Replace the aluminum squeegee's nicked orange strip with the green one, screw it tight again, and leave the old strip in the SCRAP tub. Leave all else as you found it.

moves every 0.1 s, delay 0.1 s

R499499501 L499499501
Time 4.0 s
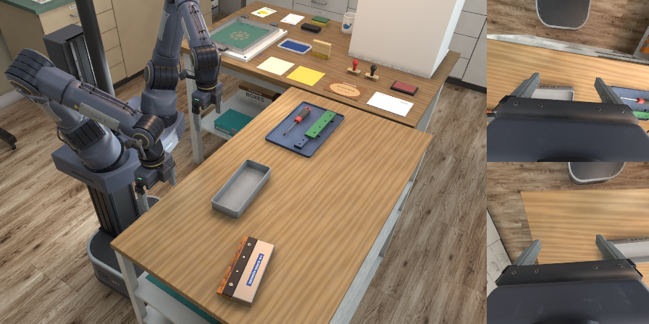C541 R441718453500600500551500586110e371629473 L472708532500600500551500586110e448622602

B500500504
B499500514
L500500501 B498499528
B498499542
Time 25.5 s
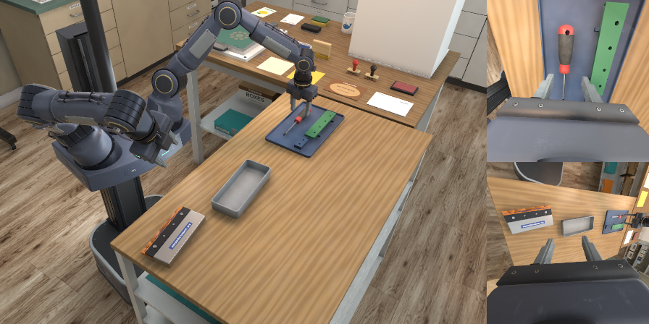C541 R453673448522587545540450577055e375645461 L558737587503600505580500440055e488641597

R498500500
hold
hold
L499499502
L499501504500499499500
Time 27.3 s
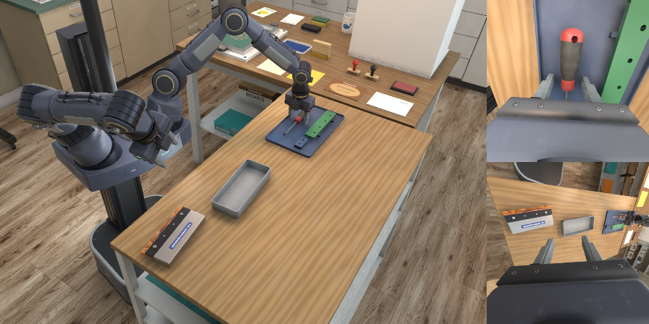C541 R453673448522587545540450577055e375645460 L558751591504600505581500442055e493646597

hold
L499499500500500500460
hold
hold
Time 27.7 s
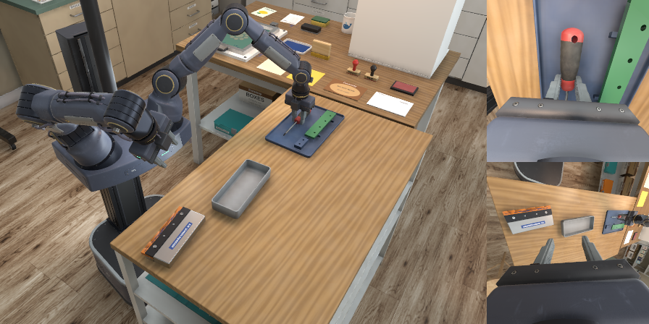C541 R453673448522587545540450577055e375645460 L558751591504600505581500442026e493646597

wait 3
L499495500
R498500500 L497490498
R498502500 L492478491499498500500
R497503499 L485467483499494500500
R496505499 L476461470499483499500
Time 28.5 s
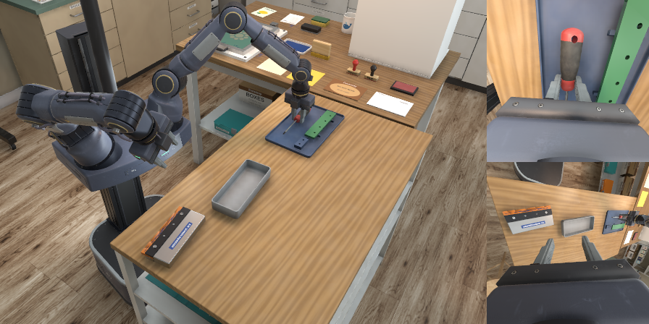C541 R453674448522587544540450577055e375645460 L556746588504600504583499444026e489641597

R496506499 L467463459499472499500
R497506500 L462469452499465499500
R498506500 L460473448498461499500
R498507501 L458478447495460501500
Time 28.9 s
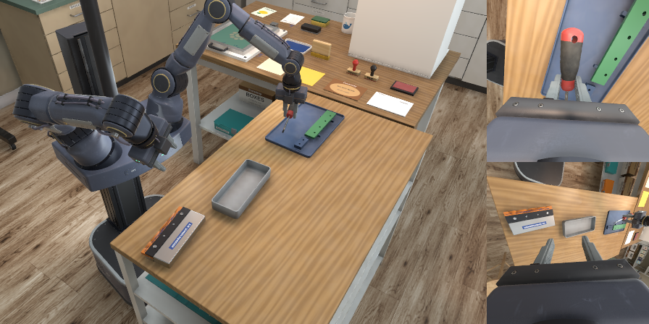C541 R452676447522587545540450577055e374645460 L545733574504600504597497474026e479633594

R498507501 L457481446492460504500
R499506502 L456483443488459508500
R499506502 L455485442487460511500
R499506502 L455486440486459513500
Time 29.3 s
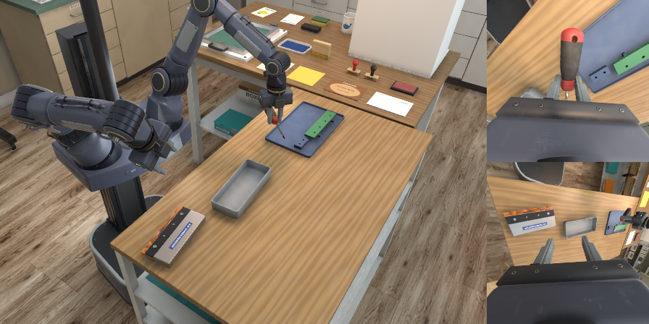C541 R452680448522587545540450577055e372645460 L525724548497600493592505538026e469627592

R499506502 L456487442487461515500
R500506503500500499500 L455488441488461517500
R500506503 L455488440489461519500
R500506503 L455490441491462521500
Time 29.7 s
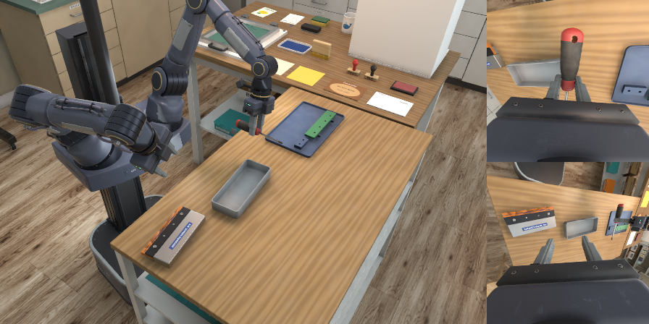C541 R452682448523587545539450577055e371645460 L509720527488596474562528574026e467626591

R500506503 L456490441492464523500e497499483
R500506504 L455491440492464526500
R500505503 L457491442493466526500
R500505504 L455492441495466529500
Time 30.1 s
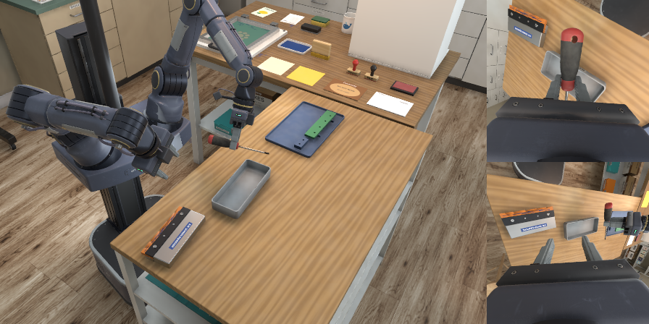C541 R453685449523586545539450577055e370644459 L491716503477586455506548588026e465626585

R500506504 L455493441496468531500
R501506504 L456494440496469532500
R501505504 L459496444496471533500
R501504503 L464497451497473535500
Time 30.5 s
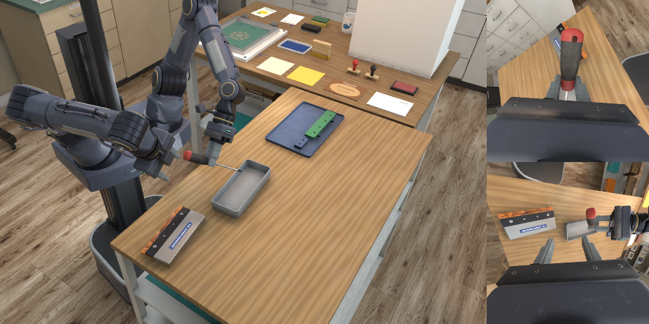C541 R453688450523586545539450577055e370644459 L472713479468572438448541575026e466627575

R500503503 L472499461498476535500
R500502503 L484500475499481529500
L493500488499487521500
L499499497499493511500
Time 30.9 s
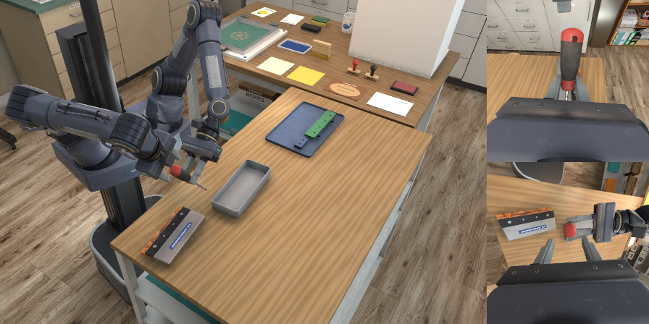C541 R453689451523586545539450577055e369644459 L459713462461552424413506548026e472633566

hold
hold
hold
hold
L501500502
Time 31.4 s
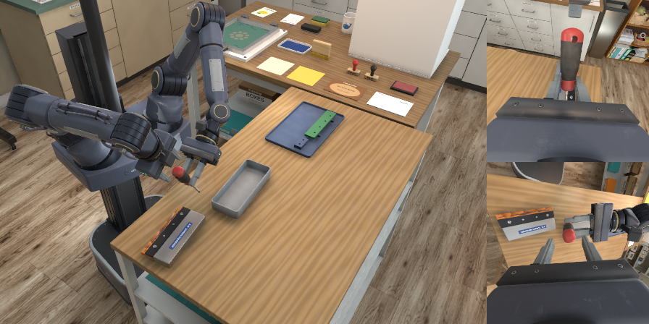C541 R453689451523586545539450577055e369644459 L459713461461549422411500545026e472633566

hold
R500499502
hold
hold
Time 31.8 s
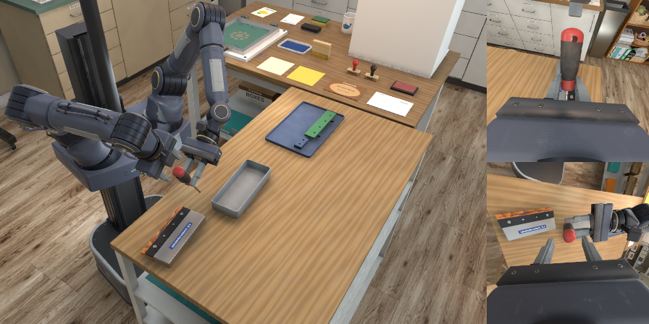C541 R454689451523586545539450577055e370644459 L459713461461549422411500545026e473633566

R500500501
hold
R500502502
R502507506
R504514510
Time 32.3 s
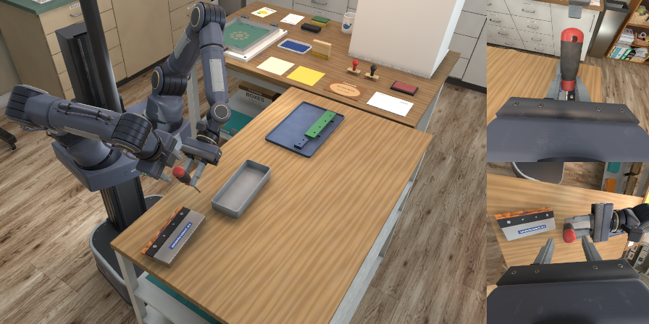C541 R454690452523586545539450577055e370644459 L459713461461549422411500545026e473633566

R506522514
R508528517
R508530518
R507528516
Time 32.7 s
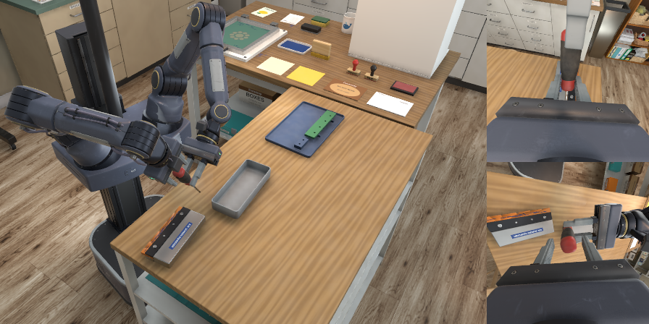C541 R457700457523586545539450577055e370645459 L459713461461549422411500545026e473633566

R505521512
R503512508
R501505505
R500501502
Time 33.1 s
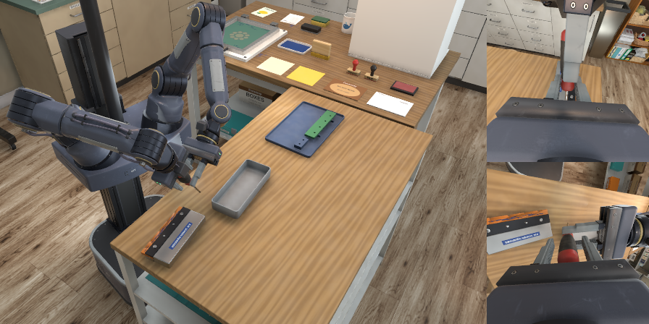C541 R459708461523587545539450577055e371646458 L459713461461549422411500545026e473633566

hold
R500499501500500500460
R500499501500500500460
R499499501500500500460
R499499501499500500460
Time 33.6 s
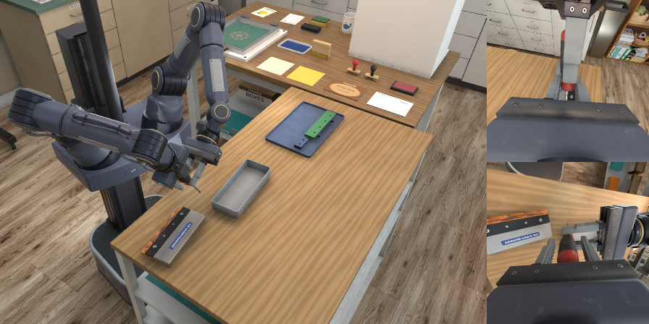C541 R459708461523586545539450577044e371646458 L459713461461549422411500545026e473633566

R499499501499500500463
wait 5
L500500502500500500529
hold
hold
L500499501
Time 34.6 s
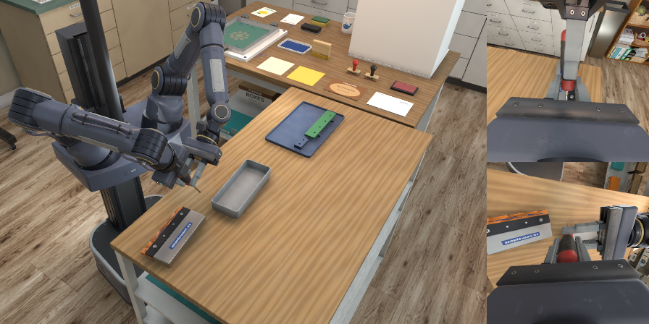C541 R459708462523587544539450577029e371646458 L459713461461549422411501545026e473633566

hold
L499499501
hold
hold
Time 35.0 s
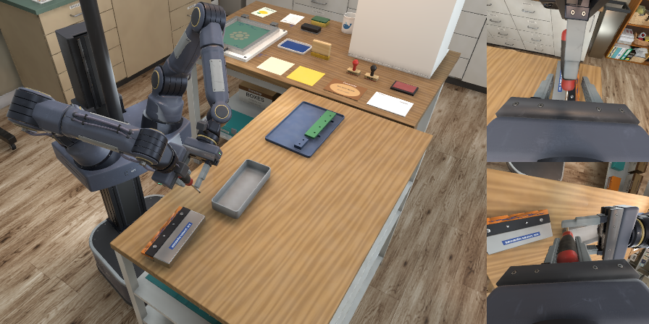C541 R459708461523587544539451577029e371646458 L459713461461549422411501545055e473633566

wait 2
L501497505
L504493511
L508490517501500500500
L510490521
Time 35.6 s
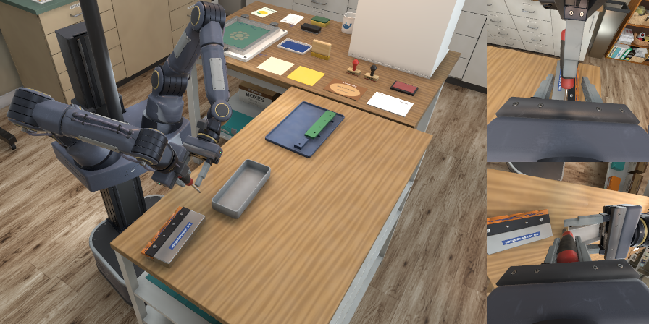C541 R459708461523587544539450577029e371646458 L460712464461549422411500545055e472632570

R501496502497499501500 L510501523502500499500
R502491504492497503500 L510522522503500499500
R501489500485495506500e512492511 L507543518503501499540
R498490490479493508500e515491513 L503560511503501498540e524522476
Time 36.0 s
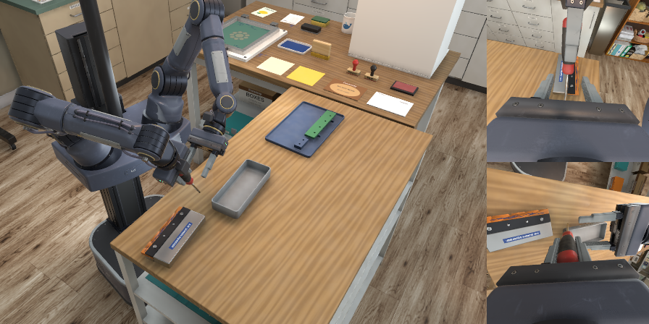C541 R459706462520589540539455580029e372645460 L464714472462552424411500545055e472631573

R498495485476492509500e517491514 L499559503504500498540
R499502490476492510500e520493515 L497543497504500498540
R501506498480494508500 L497524497503500499540
R501504503488496505500 L498510498501500499540
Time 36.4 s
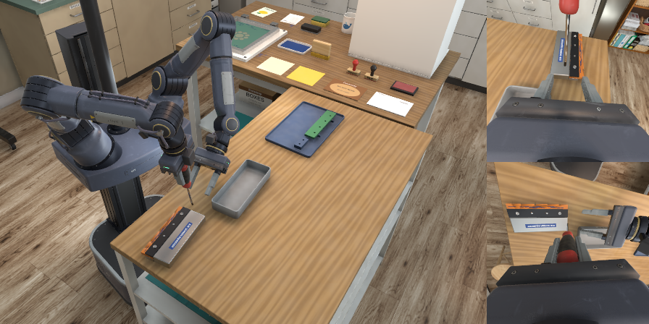C541 R459705457503600508532491594029e381641467 L465737473462557427411500546055e481641562

R500501503495498502500 L498501500500500500540
L499499500500500500540
L500499500500500500538
hold
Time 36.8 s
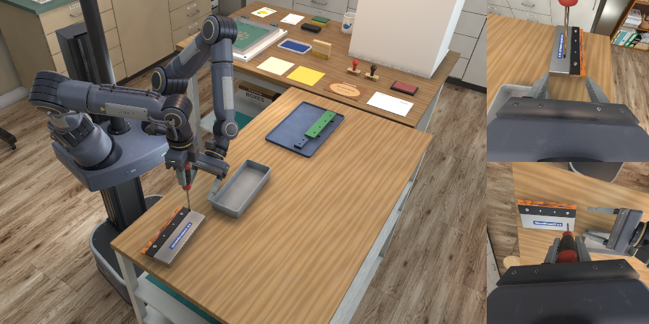C541 R460706458500600500530499595029e382640468 L465738473462557427411499546081e481641562

L499499501
hold
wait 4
L498499501
hold
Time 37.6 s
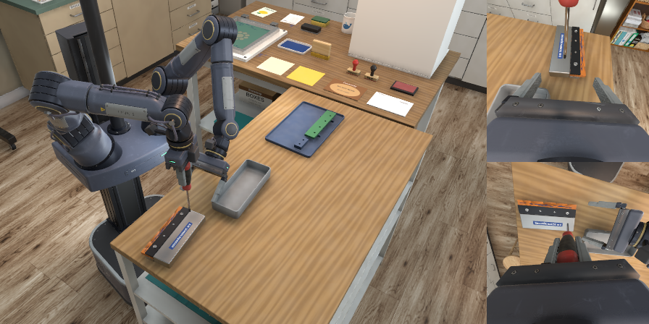C541 R460706458500600501530499595029e382640468 L465738473462557427411499546104e481641562

hold
hold
R500499501500514501500 L499501499
R500499501500528501500 L498503497
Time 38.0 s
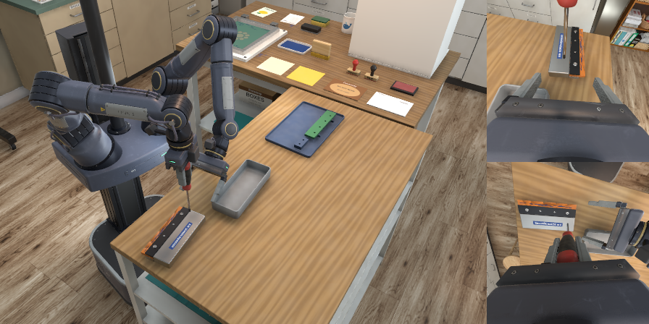C541 R460706458500600501531499595029e382640468 L464738473462557427411499546104e481641562

R500500501499543500500 L495507491500500499500
R500500500499553500500 L492512485
R499501500500558500500 L489516480
R500501500500561500500e504495507 L488518477
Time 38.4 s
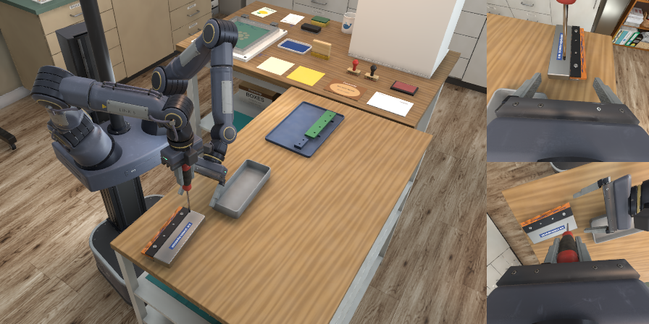C541 R460706458500600500576500565029e383638471 L463741469463558427411500546104e482644558

R499502500499561500500 L489516480
R499501500499560500500 L492512486500499500500
R499501501500561500500 L495506492
R499501501500560500500 L498502497500500500483
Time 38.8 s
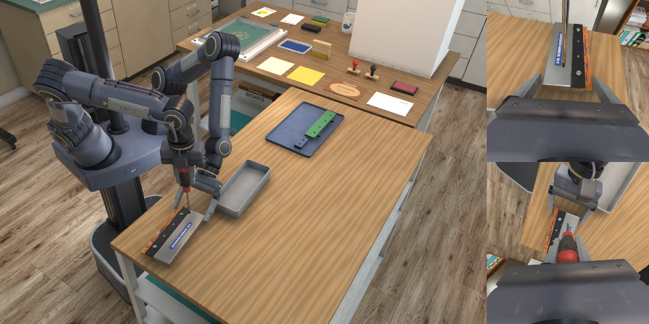C541 R460708458500600500599500485029e384635475 L459748461463558427411500545104e484651550

R498501501499561500500
R498500501499558500500e503497508
R498500501499553499500 L499499501
R498500500500545499500
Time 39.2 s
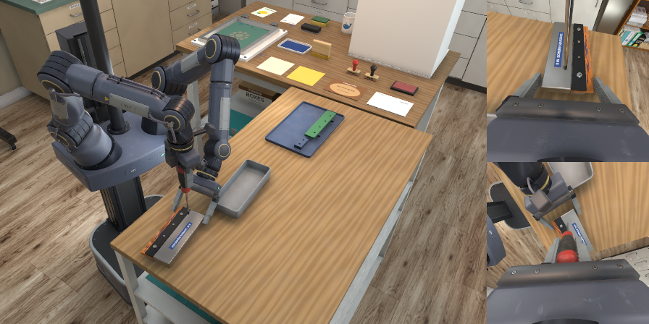C541 R460708458499600499545500411029e386633480 L458749460463558427411500545097e484651549

R499499501500528500500
R499499501500512500500
hold
hold
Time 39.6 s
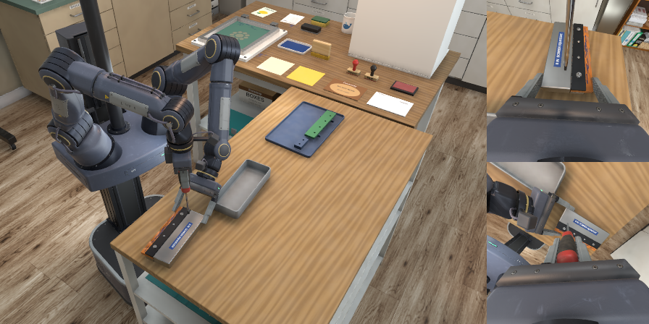C541 R459708458500600499512499401029e386632482 L458749460463558427411500545097e484651549

hold
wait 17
R496499502
R491500504
R485501507
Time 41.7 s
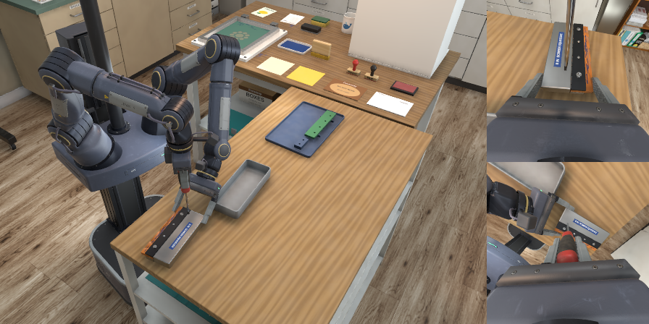C541 R459708458500600499513499401029e385632482 L458749460463558427411500545097e484651549

R483503508
R487504506
R493506503
R498507501501497500500
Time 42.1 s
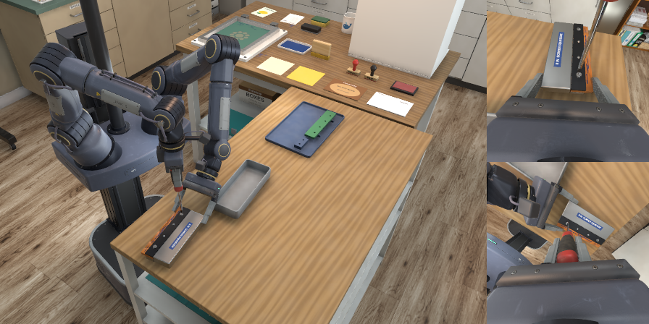C541 R453710460500600499513499401029e381630483 L458749460463558427411500545097e484651549

R499507501501491500500
R499504501500472500500
R499504501499452500500
R499504501500440500500
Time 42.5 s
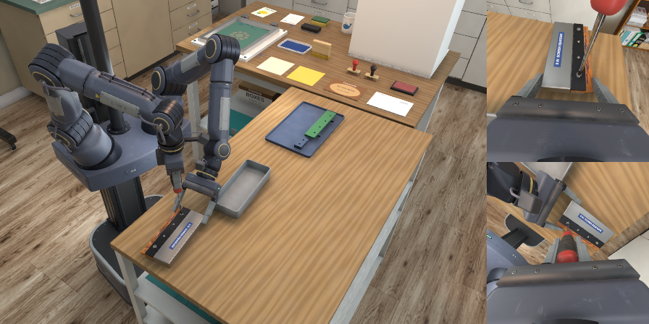C541 R453711461500600500538500408029e380630481 L458749460463558427411500545097e484651549

R499504500500439500500
R499504500500438500500e497508485
R499503501500438500500e497509484
R499503500500438500500
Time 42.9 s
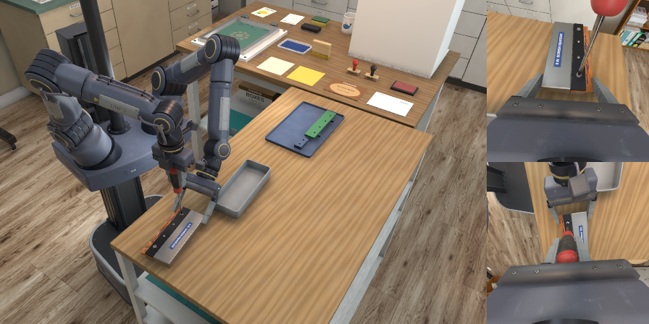C541 R453712461500600500595500469029e378633476 L458749460463558427411500545097e484651549

R499503500500438500500
R499503500500437500500
R499503501500438500500
R499503501500438500500
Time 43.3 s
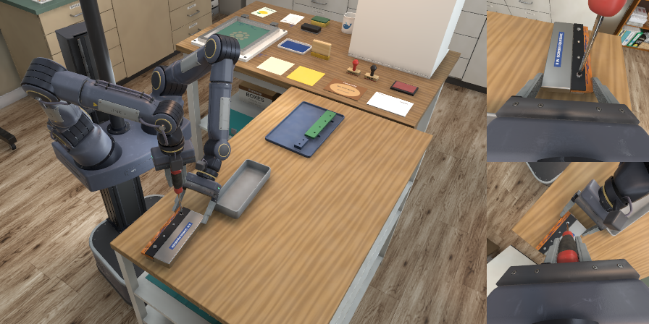C541 R453712461500600501590500544029e378635473 L458749460463558427411500545096e484651549

R499503501500437500500e499510486
R499503500500439500500
R499503500500438500500
R499503500500438500500
